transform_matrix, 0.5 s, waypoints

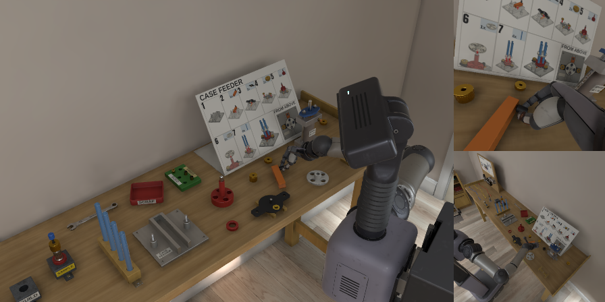R 495 -423 23, 36 36 -86, 70 -71 0, 3, tips 12 28 104, 13 49 105, 6 37 56, -8 34 50. Base. Camera -138 742 1079, 48 -64 -60, -81 -59 -3
matrix: 0.613 0.704 0.358 0.495 0.606 -0.710 0.359 -0.423 0.507 -0.003 -0.862 0.023; gripper: 0.003; thumb: 0.012 0.028 0.104; index: 0.013 0.049 0.105; middle: 0.006 0.037 0.056; ring: -0.008 0.034 0.050
base: 0.000 0.000 0.000

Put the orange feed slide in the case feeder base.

matrix: 0.704 0.704 0.095 0.504 0.697 -0.711 0.098 -0.414 0.136 -0.003 -0.991 0.036; gripper: 0.000; thumb: 0.014 0.039 0.100; index: 0.015 0.037 0.100; middle: 0.006 0.038 0.053; ring: -0.008 0.034 0.048
